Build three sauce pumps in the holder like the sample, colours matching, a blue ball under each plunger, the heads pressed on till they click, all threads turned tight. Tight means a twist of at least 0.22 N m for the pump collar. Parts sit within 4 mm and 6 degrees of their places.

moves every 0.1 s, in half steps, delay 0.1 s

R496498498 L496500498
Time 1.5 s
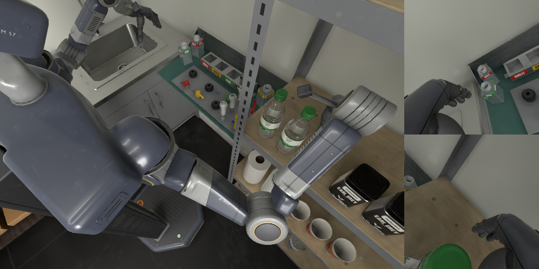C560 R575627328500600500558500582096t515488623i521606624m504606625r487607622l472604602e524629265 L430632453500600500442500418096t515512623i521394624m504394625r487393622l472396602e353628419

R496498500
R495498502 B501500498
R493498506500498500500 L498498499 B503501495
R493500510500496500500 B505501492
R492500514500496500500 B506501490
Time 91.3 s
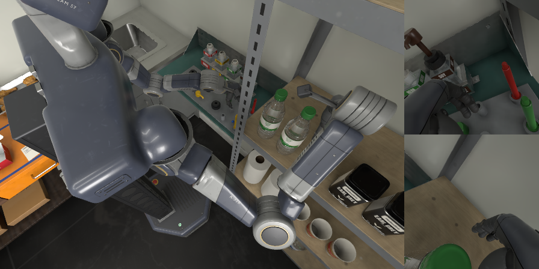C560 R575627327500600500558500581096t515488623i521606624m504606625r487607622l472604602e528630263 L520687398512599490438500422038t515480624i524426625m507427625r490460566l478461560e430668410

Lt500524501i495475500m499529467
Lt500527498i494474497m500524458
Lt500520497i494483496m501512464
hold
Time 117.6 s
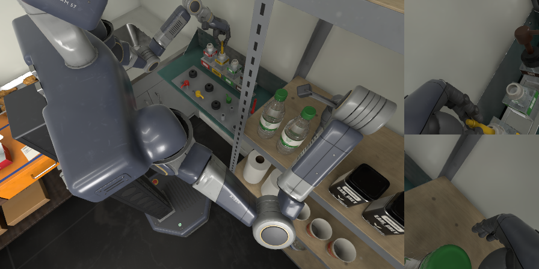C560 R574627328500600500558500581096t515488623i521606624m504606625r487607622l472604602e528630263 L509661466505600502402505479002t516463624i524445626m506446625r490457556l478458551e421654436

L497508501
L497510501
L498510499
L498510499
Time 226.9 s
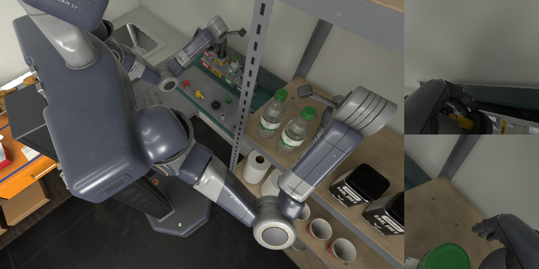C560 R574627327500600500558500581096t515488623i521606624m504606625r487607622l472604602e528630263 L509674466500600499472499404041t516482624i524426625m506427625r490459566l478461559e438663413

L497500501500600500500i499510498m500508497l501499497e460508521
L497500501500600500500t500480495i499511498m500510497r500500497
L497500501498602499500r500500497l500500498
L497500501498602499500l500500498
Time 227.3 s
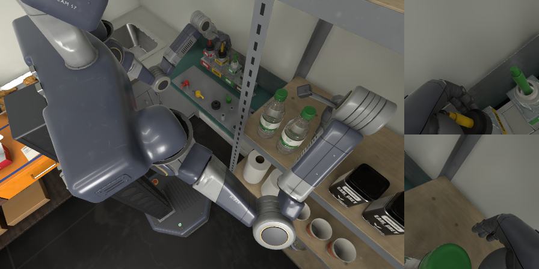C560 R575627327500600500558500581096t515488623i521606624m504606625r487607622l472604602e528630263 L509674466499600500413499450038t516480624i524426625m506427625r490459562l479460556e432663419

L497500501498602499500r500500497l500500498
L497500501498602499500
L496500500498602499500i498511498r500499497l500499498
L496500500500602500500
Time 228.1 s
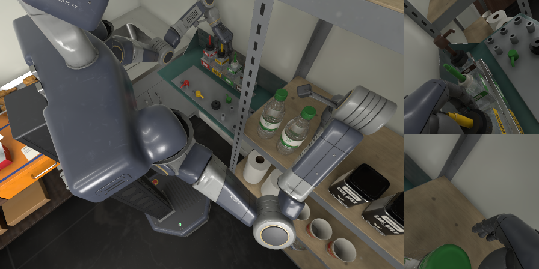C560 R575627328500600500558500581096t515488623i521606624m504606625r487607622l472604602e528630263 L509674466500600500430500571038t516480624i524426625m506427625r490458557l478459552e440643438

Lr499499499
hold
Lm500507498
L497500501t500492499i499504499m500504499
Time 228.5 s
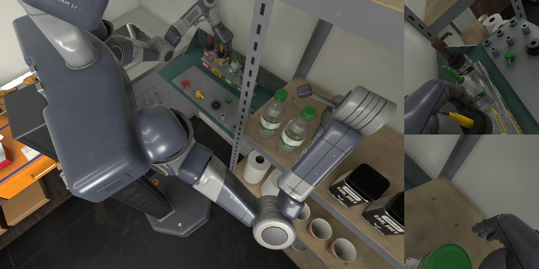C560 R574627327500600500558500581096t515488623i521606624m504606625r487607622l472604602e528630263 L509674466500600500430500571039t515480624i524426625m507427625r490457556l478458551e440643438

L497500501502496501500t500499500i500501500m500501500r501500500
L498500499502476501500t500501500i500498500m500499500
L496500498500438500500t500502500i500497500m500497500
L496500500500408500500t500503500i500496500m500496500
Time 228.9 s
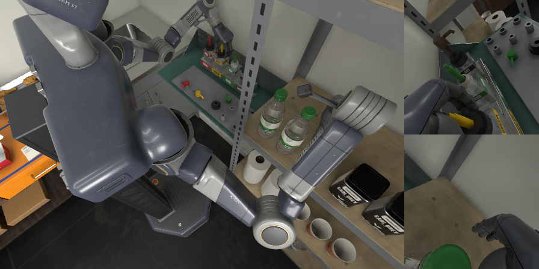C560 R575627328500600500558500581096t515488623i521606624m504606625r487607622l472604602e528630263 L509674466499600500421499561042t514482625i524425625m506426626r491457556l478458551e437649434

L496500500500400500500
L496498498500398500500i500499500
L499498497500398500500m500499500r499501501
L501498498500400500500t501500500r499501502l500501501
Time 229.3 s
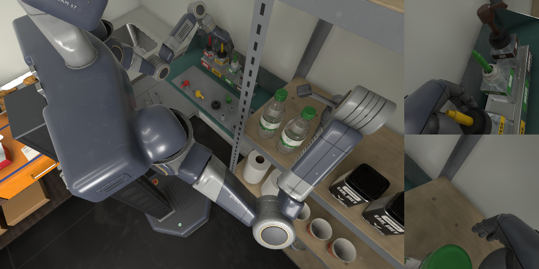C560 R574627328500600500558500581096t515488623i521606624m504606625r487607622l472604602e528630263 L509674466499600500401499489047t514484625i524422625m506422626r491457556l478458551e432661422

L501500498500400500500r500502506l501502505
L498500499500398500500r500501505l500502504
L498500499500398500500l501502504
L498500499500398500500r500500502l500501505
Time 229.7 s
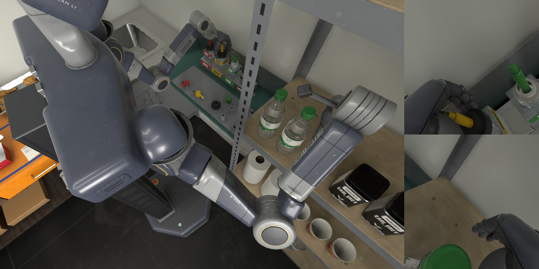C560 R575627328500600500558500581096t515488623i521606624m504606625r487607622l472604602e528630263 L509674466500600499436499423048t515484625i524422625m506422626r490459561l478460555e435664414

L498498499499398502500r500500502
L498498499499398502500r500500502
L498500499501398503500r500500502
L498500499501418503500r500500502
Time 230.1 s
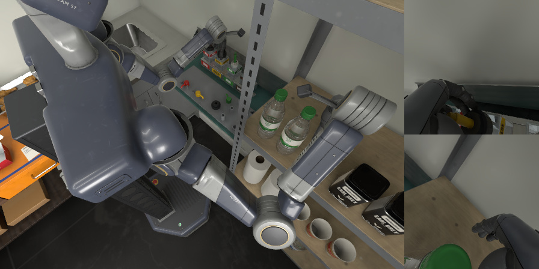C560 R575627327500600500558500581096t515488623i521606624m504606625r487607622l472604602e528630263 L509674466501600499507499400048t515484625i524422625m506422626r490459563l478461559e448658413

L498498499500458500500r500500502
hold
hold
hold
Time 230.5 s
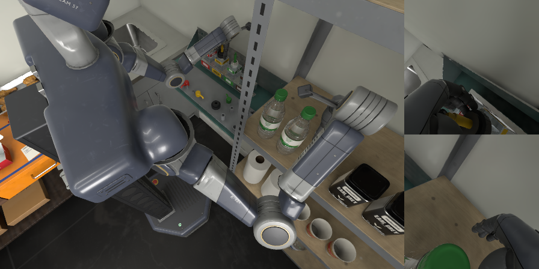C560 R575627327500600500558500581096t515488623i521606624m504606625r487607622l472604602e528630263 L509674466501600500535500406048t515484625i524422625m506422626r490459566l478461559e452655413

hold
L498500499499504502500t500496500i500504500m500504500
L500500500499514502500t500495500i500505500m500506500
L497500501500548500500t500495500i500505500e466520507
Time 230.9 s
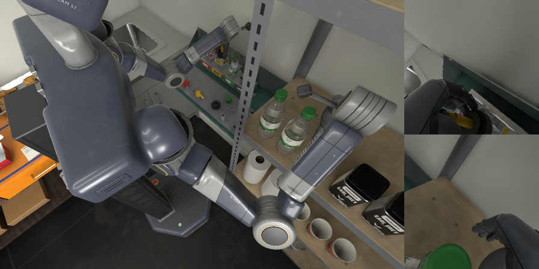C560 R575627327500600500558500581096t515488623i521606624m504606625r487607622l472604602e528630263 L509674466500600500532500405044t515483625i524424625m506424626r490459566l478461559e451656413

L496498500500582500500t500500499i499505500m500501500
L496500500500598500500t500493499i499503500m500504499
L496500500500602500500t500485497i499505499m500507498r500500497l501499498
L496500500500602500500t500478496i499508498m500509497
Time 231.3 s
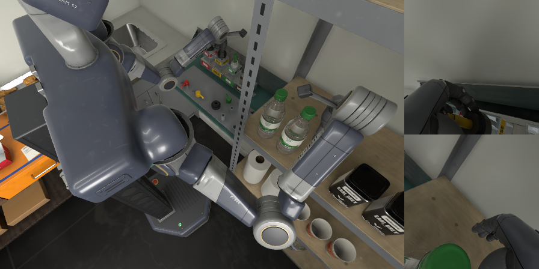C560 R574627327500600500558500581096t515488623i521606624m504606625r487607622l472604602e528630263 L509674466499600499472499404040t516482624i524427626m506426626r490459566l478461559e438663414

L497500501499602497500i499509498r500500497l501499497
L497498501499602497500t499479496i499511498m500511497r500500497
L497498503500600500500l500500498
L497498503500600500500r500500497l500500498
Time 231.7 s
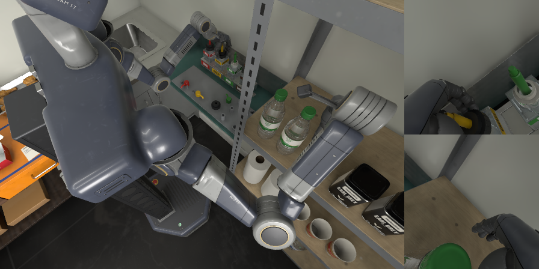C560 R575627327500600500558500581096t515488623i521606624m504606625r487607622l472604602e528630263 L509674466499600500413499450038t516480624i524427625m507427625r490459562l479460556e432663418

L497500501498602499500
L497500501498602499500t500479495i499510498r500499497l500499498
L497498501498602499500
L497498501498602499500r500499497l500499498
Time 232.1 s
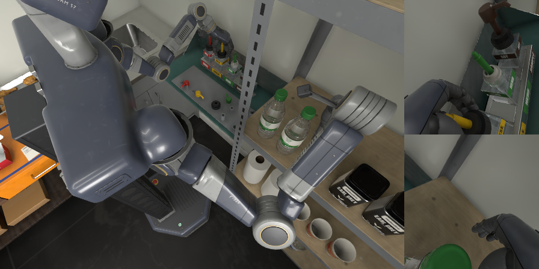C560 R574627327500600500558500581096t515488623i521606624m504606625r487607622l472604602e528630263 L509674466499600501403499524038t516480625i524428625m507427625r490459559l479459554e435654430

L497498501498596499500
L497498501498560499500
L496498498r499499499l500499498
Lt500482496i499508498m499509497
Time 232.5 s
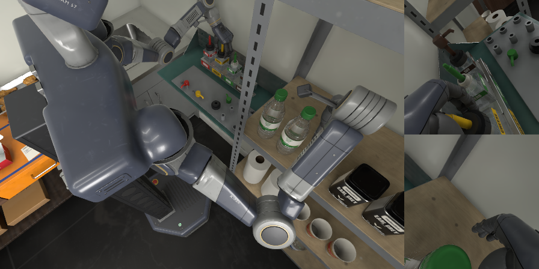C560 R575627328500600500558500581096t515488623i521606624m504606625r487607622l472604602e528630263 L509674466500600501430500571038t515480625i524428625m507427626r490458557l478459552e440643437

Lt499486497i499506499m499508498
hold
Lt500485497r500499500
hold
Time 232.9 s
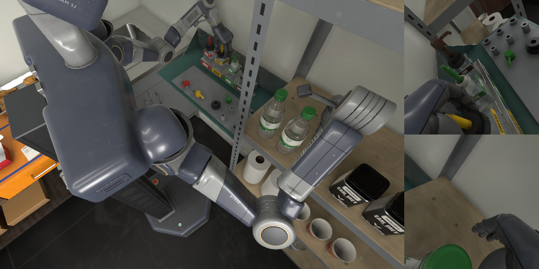C560 R574627328500600500558500581096t515488623i521606624m504606625r487607622l472604602e528630263 L509674466500600501430500571038t514480624i524427625m506426626r490458556l478458551e440644437

L498498499
hold
L498498499
hold
hold
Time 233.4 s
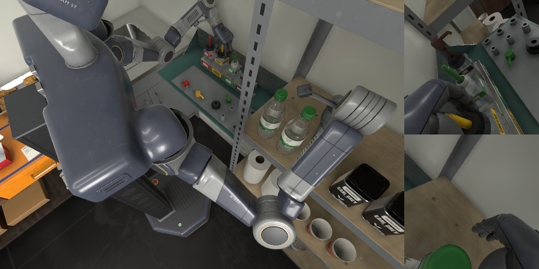C560 R574627328500600500558500581096t515488623i521606624m504606625r487607622l472604602e528630263 L509674466500600501430500571038t515480624i524427625m506426626r490457556l478458551e440644437

hold
L498498499500498500500t500493499i500503499m500504499
L498498499500488500500t499500500i500501500m500501500
L496498498500454500500t500502500i500498500m500499500
L496500498500418500500t500502500i500497500m500497500
L496500498500402500500t501503500i500496500m500496500
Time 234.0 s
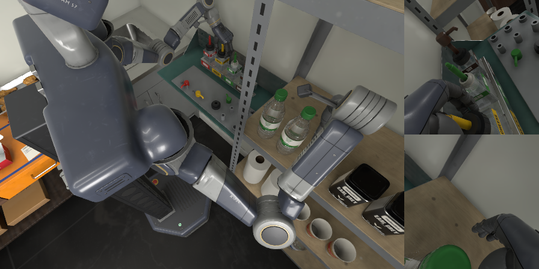C560 R575627328500600500558500581096t515488623i521606624m504606625r487607622l472604602e528630263 L509674466499600501415499552042t514483625i524426625m506425626r490457556l478458551e436652432

L496498498500398500500i500497500
L498498499500398500500r500501502l500501501
L501500498500400500500r500502503l500501503
L500500500500400500500r500502507l501502506
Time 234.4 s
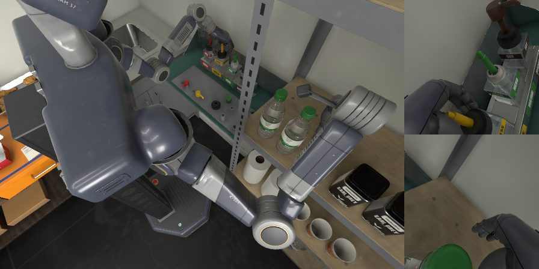C560 R574627327500600500558500581096t515488623i521606624m504606625r487607622l472604602e528630263 L509674466499600500402499478048t514485625i524422625m506422626r490457557l478458551e432662420

L498498499500398500500t500499500m500500499r500500505l501501504
L498498499500398500500r500501503
L498500499502398501500r500500502l500500502e534492489
L498500499502398501500r500500502
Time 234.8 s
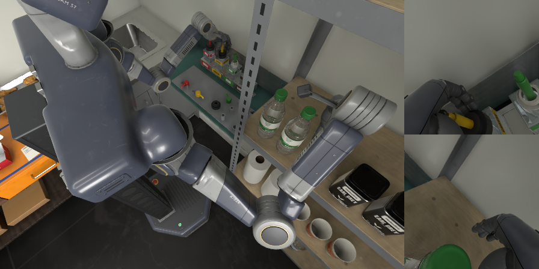C560 R575627327500600500558500581096t515488623i521606624m504606625r487607622l472604602e528630263 L509674466500600499445499416047t515484625i524422625m506422625r490459562l478460556e436664414

L498500499499398502500r500500502
L497500501499398502500r500500502l500500502
L497498501501406503500
L498498499502442501500r500501501
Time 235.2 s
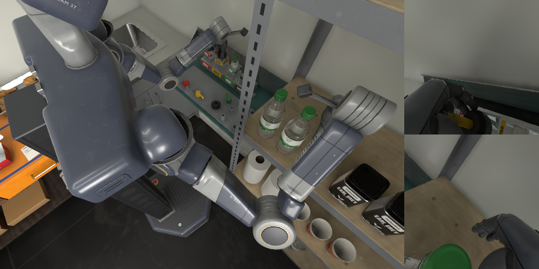C560 R575627328500600500558500581096t515488623i521606624m504606625r487607622l472604602e528630263 L509675466500600500518500402047t515484625i524422625m506422625r490459565l478460558e450656414

L496498498500480500500r500501501l501501501
hold
L496498500
hold
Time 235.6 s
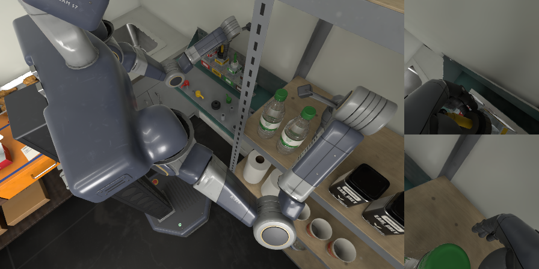C560 R575627327500600500558500581096t515488623i521606624m504606625r487607622l472604602e528630263 L509674466500600500535500406047t515484625i524422625m506422625r490460566l479461560e452655414

L498500499500500500500
L500500500500502500500t500495500i500505500m500505500
L497500501501506498500
L497500503499530497500t500495500i500505500
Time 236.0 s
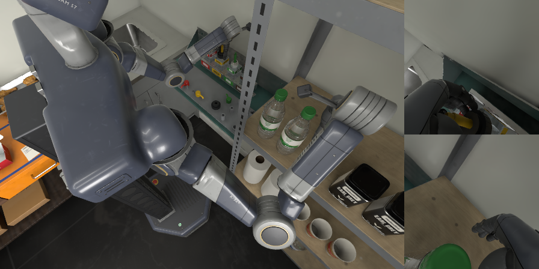C560 R575627327500600500558500581096t515488623i521606624m504606625r487607622l472604602e528630263 L510674466500600500534500406043t515482625i524425626m506424625r490460566l479461560e451655413

L495500502498566499500t501500500i500506500m500499500
L496500500500592500500t501493498i499504499m500503499r500500499l500500499
L496500500501600498500t500484497i499506499m500506499r500500497l500500497
L497500501501602498500t500477495i499509498m500510498l501500497e442524511
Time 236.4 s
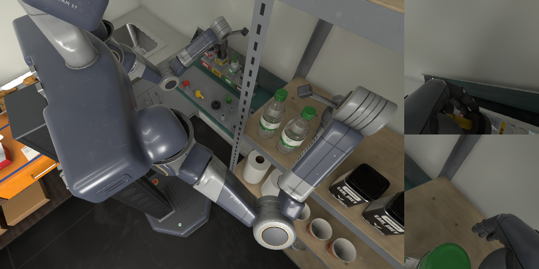C560 R575627327500600500558500581096t515488623i521606624m504606625r487607622l472604602e528630263 L509674466500600499482499402040t516482624i524427626m506426625r490460566l479461559e440663413

L497500501500602500500m500509498r500500497
L497500501500602500500i499511498m500510497r500500497l501499497
L497500501498602499500
L497500503498602499500r500500497
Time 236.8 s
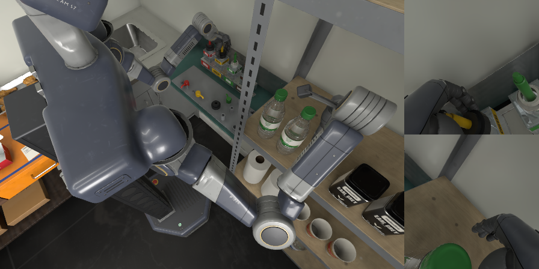C560 R574627327500600500558500581096t515488623i521606624m504606625r487607622l472604602e528630263 L509675466499600500419499442038t516480624i524427625m506426625r490460562l479460555e432664418

L497500503499602497500t500479495r500500497l500500498
L497500503499602497500
L497500501498602499500r500499497l500500498
L497500501498602499500
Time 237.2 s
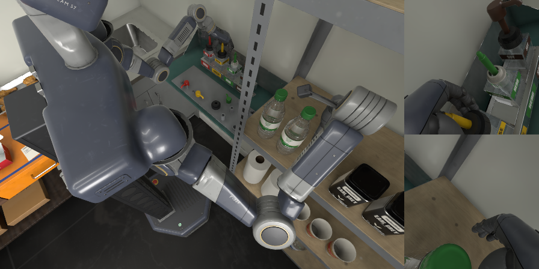C560 R574627327500600500558500581096t515488623i521606624m504606625r487607622l472604602e528630263 L509675466499600500401499515038t516480624i524428625m506426625r490460559l479460553e434655429

L497500501498602499500
L497500501498578499500t499479495r500499499l500499499
L498500499498538499500
L496498498500510500500
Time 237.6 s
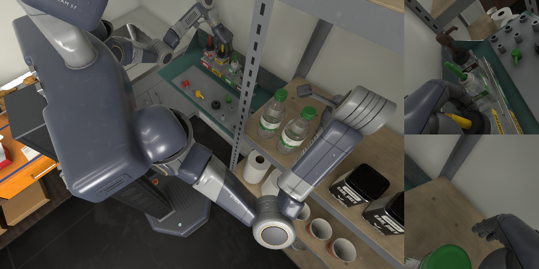C560 R575627328500600500558500581096t515488623i521606624m504606625r487607622l472604602e528630263 L509675466500600500429500570038t515480624i524428625m506426625r490459557l479459552e440643438

L496500498r499499499l500499499
hold
hold
L498500499500496500500t501484497i499508498m500507498r500499500
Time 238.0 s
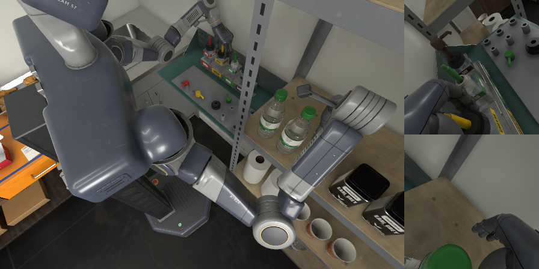C560 R574627327500600500558500581096t515488623i521606624m504606625r487607622l472604602e528630263 L509675466500600500430500571038t514480624i524428625m506426625r490458556l478458551e440643438

L498500499500488500500t500495499i500503499m500503499
L498500499500454500500t500501500i500499500m500499500r500501500
L497500501500418500500t500502500i500498500m500498500r500501500
L496500500500402500500t501503500i500496500m500497500
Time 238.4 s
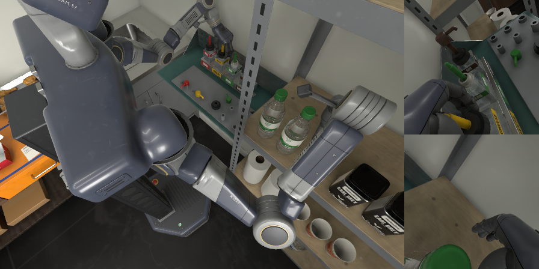C560 R575627328500600500558500581096t515488623i521606624m504606625r487607622l472604602e528630263 L509675466499600500415499552041t514482624i525427625m506425625r490458556l478458551e436651433

L496498500500398500500t501503500m500497500
L498498499500398500500i499498500m500499500
L499500497500398500500i499498500r500501502l500501502
L499500497500398500500r500501504l500501503
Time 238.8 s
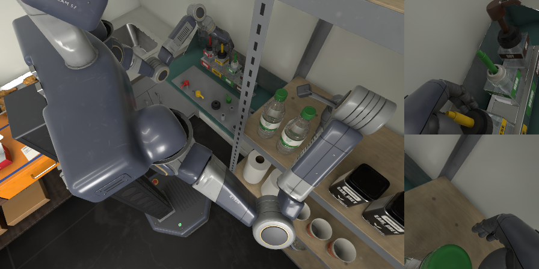C560 R574627328500600500558500581096t515488623i521606624m504606625r487607622l472604602e528630263 L509675466499600499402499478047t514485624i524423625m506422625r490459556l478458551e431662421

L499500497500398500500r500501507l501502506
L500498500500400500500t500499500l500501504
L500498500500400500500m500499500
L498500499499398502500r500500502l500500502
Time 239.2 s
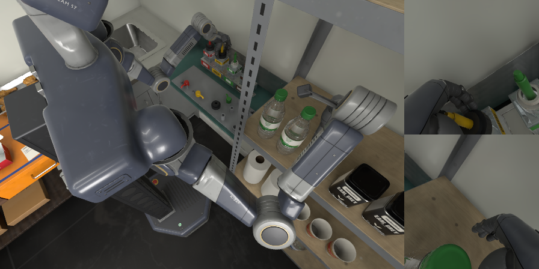C560 R575627327500600500558500581096t515488623i521606624m504606625r487607622l472604602e528630263 L509675466501600499445500417047t514485624i524422625m506423625r490460563l478460556e436664414

L498500499499398502500r500500502
L497500501501398503500r500500502
L498500499501404503500r500500502l501500502
L498498499500440500500
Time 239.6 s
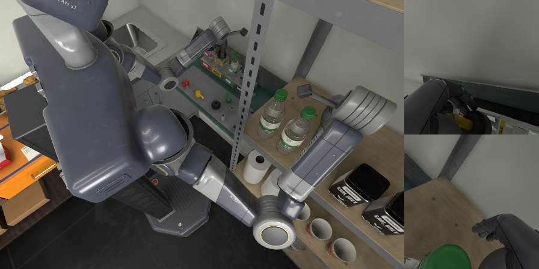C560 R575627327500600500558500581096t515488623i521606624m504606625r487607622l472604602e528630263 L509675466501600500518500402047t515484624i524422625m506422625r490460565l478460558e450657413

L496498498500480500500
Ll500501501
hold
hold
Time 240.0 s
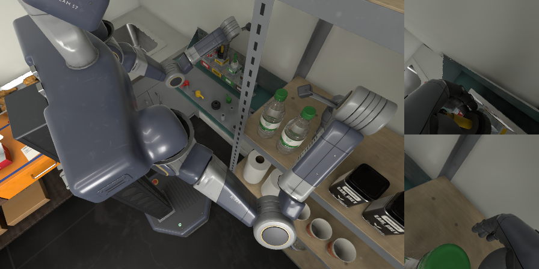C560 R575627327500600500558500581096t515488623i521606624m504606625r487607622l472604602e528630263 L509675466501600500535500406047t515484624i524422625m506422625r490460566l479461560e451655413

hold
L499500502
hold
hold
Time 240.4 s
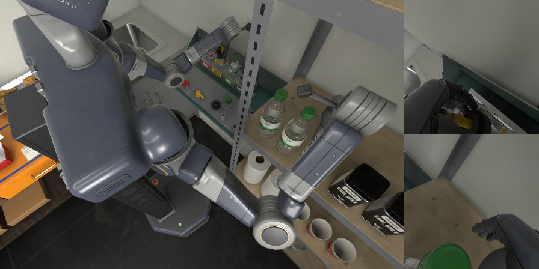C560 R575627327500600500558500581096t515488623i521606624m504606625r487607622l472604602e528630263 L509675466500600500535500406047t515484624i524422625m506422625r490460566l478461560e452655413

L496500500
Le499496508
hold
L497498501500502500500t500495500i500505500m500505500
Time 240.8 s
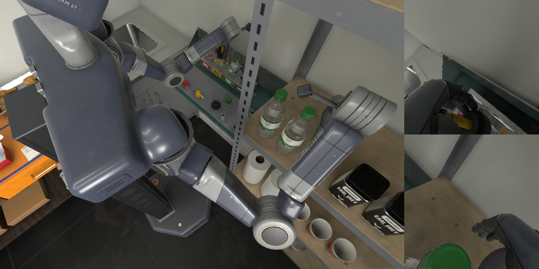C560 R575627327500600500558500581096t515488623i521606624m504606625r487607622l472604602e528630263 L509675466500600500535500406047t515484624i524422625m506422625r490460566l478461560e451655414

L496500500500506500500
L496500500500530500500t500499500i500505500
L496500500500568500500t500501500i500502500m500499500
L496500500498596499500t501492499i500503500m500503500r500500499l500500499
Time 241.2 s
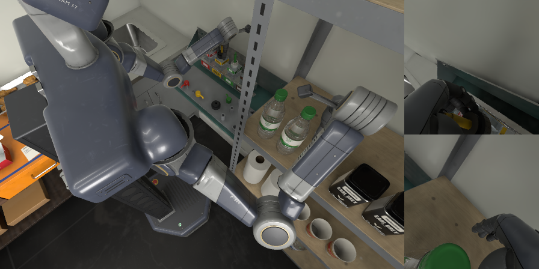C560 R575627327500600500558500581096t515488623i521606624m504606625r487607622l472604602e528630263 L509675466500600500509500400042t515483625i524426625m506425625r490460566l478461560e445659414

L496498500498604499500t501483497i499506499m500506498r500500497l501500497
L496498500500606500500t501478495i499509498m500510497
L497498501501606498500t500481496i499510498r500500497l501499497
L497498501501604498500t500480496i499511498m500511497r500500497l501499497
